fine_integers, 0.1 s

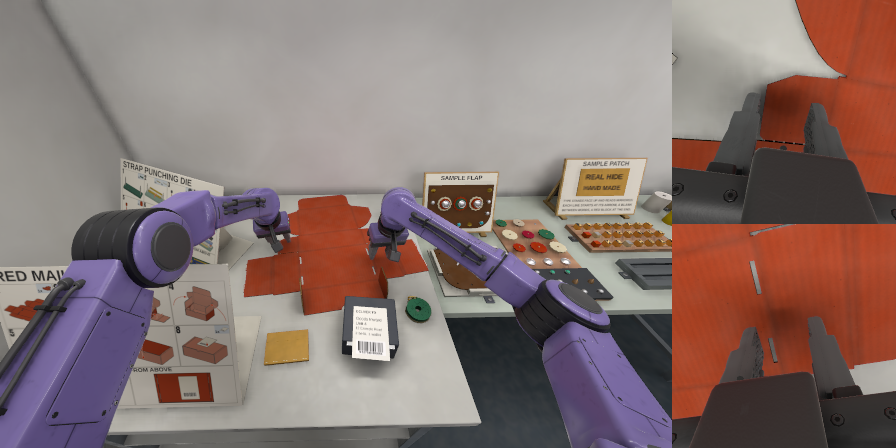R 631 -150 48, 18 7 -98, 13 -99 -4, 40. L 710 155 37, 34 -5 -94, 13 -99 10, 40. Base. Head -2 42. Camera 134 -3 620, 74 -3 -67, -4 -100 0
63133,-14989,4777,-30668,-1880,-2860,4043,71014,15471,3740,30091,2205,5292,3967,0,0,0,-350,7381

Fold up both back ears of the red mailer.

69613,-16979,5405,-30006,-1718,-5137,4043,71008,15450,3775,30090,2205,5289,3967,-7,0,-5,-353,7381
